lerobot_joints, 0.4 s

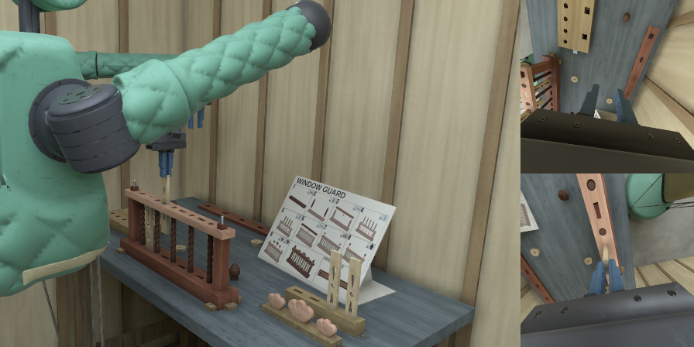R joints 114 4 -110 117 -76 64 14, 503 206 305, -1 1 -100, -100 -1 1, 8. L joints 106 62 -102 94 97 -91 -59, 802 483 393, 0 0 -100, 100 0 0, 30. Torso joints 773. Base. Camera -319 -1099 666, 66 72 -22, 74 -67 5
{"right_j1.pos": 113.7, "right_j2.pos": 4.3, "right_j3.pos": -110.2, "right_j4.pos": 116.6, "right_j5.pos": -75.7, "right_j6.pos": 63.5, "right_j7.pos": 14.5, "right_grip.pos": 7, "left_j1.pos": 105.5, "left_j2.pos": 62.5, "left_j3.pos": -101.6, "left_j4.pos": 94.5, "left_j5.pos": 96.7, "left_j6.pos": -91.4, "left_j7.pos": -58.6, "left_grip.pos": 27, "t1.pos": 773.5, "forward.pos": 0.0, "left.pos": 0.0, "turn_left.pos": 0.0}

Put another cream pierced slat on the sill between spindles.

{"right_j1.pos": 110.1, "right_j2.pos": 2.3, "right_j3.pos": -114.8, "right_j4.pos": 116.1, "right_j5.pos": -81.1, "right_j6.pos": 59.8, "right_j7.pos": 16.7, "right_grip.pos": 0, "left_j1.pos": 105.6, "left_j2.pos": 62.5, "left_j3.pos": -101.5, "left_j4.pos": 94.5, "left_j5.pos": 96.8, "left_j6.pos": -91.5, "left_j7.pos": -58.5, "left_grip.pos": 27, "t1.pos": 773.1, "forward.pos": 0.0, "left.pos": 0.0, "turn_left.pos": 0.0}
